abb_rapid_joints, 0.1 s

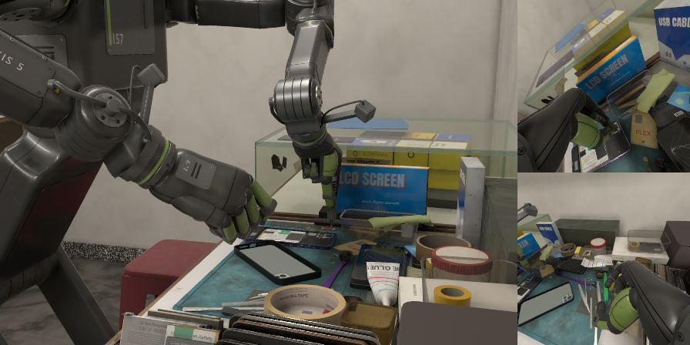R joints 106 86 -146 124 32 -6 91, 370 -243 135, 0 65 -76, 100 0 0, 16, tips 17 25 107, 17 69 108, 6 44 74, -10 40 66, -21 39 59. L joints 87 5 -120 90 -101 99 -4, 430 92 85, 8 5 -100, -4 -100 -5, 1, tips 17 -34 124, 16 -56 126, 6 -45 62, -10 -44 55, -20 -38 54. Torso joints 449. Base. Camera 609 -901 349, -29 93 -21, 95 30 -1
T_ROB_R: MoveAbsJ [106.0,85.7,-145.6,123.7,31.6,-5.8,91.4], vmax, fine, tool0;
T_ROB_R: g_MoveTo 16.0;
T_ROB_R: Set_thumb [17.2,25.3,106.5];
T_ROB_R: Set_index [17.2,68.7,107.6];
T_ROB_R: Set_middle [6.4,43.8,74.0];
T_ROB_R: Set_ring [-9.6,40.0,66.1];
T_ROB_R: Set_little [-21.1,39.1,59.4];
T_ROB_L: MoveAbsJ [86.8,5.5,-119.6,89.7,-101.3,99.5,-3.7], vmax, fine, tool0;
T_ROB_L: g_MoveTo 1.5;
T_ROB_L: Set_thumb [17.0,-34.0,124.0];
T_ROB_L: Set_index [16.2,-55.8,125.7];
T_ROB_L: Set_middle [6.5,-45.3,62.0];
T_ROB_L: Set_ring [-10.0,-43.7,55.4];
T_ROB_L: Set_little [-20.4,-38.3,54.4];
Set_torso [449.0];
Set_base [0.0,0.0,0.0];

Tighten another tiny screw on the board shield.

T_ROB_R: g_MoveTo 16.3;
T_ROB_R: Set_thumb [17.4,24.7,106.6];
T_ROB_R: Set_index [17.4,69.2,107.7];
T_ROB_R: Set_middle [6.4,43.7,73.3];
T_ROB_R: Set_little [-21.4,39.5,59.0];
T_ROB_L: MoveAbsJ [87.0,5.5,-119.5,89.9,-101.1,99.6,-3.7], vmax, fine, tool0;
T_ROB_L: g_MoveTo 0.0;
T_ROB_L: Set_thumb [18.1,-52.1,118.0];
T_ROB_L: Set_index [20.1,-36.5,117.5];
T_ROB_L: Set_ring [-10.2,-43.8,55.2];
T_ROB_L: Set_little [-19.8,-38.3,54.5];
Set_base [0.2,0.0,0.0];
